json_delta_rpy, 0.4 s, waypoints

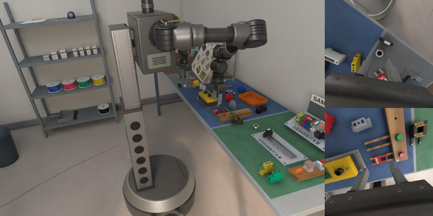R 382 -156 91, 0 1 -100, -6 -100 -1, 59. L 356 318 76, 0 0 -100, -34 94 0, 41. Base. Camera -192 -1201 698, 19 86 -48, 96 -26 -8

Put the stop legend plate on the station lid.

{"right": {"position": {"x": -1.0, "y": -8.3, "z": -16.3}, "rotation": {"roll": -0.3, "pitch": 0.3, "yaw": 3.3}}, "left": {"position": {"x": 0.3, "y": 0.2, "z": 0.0}}}
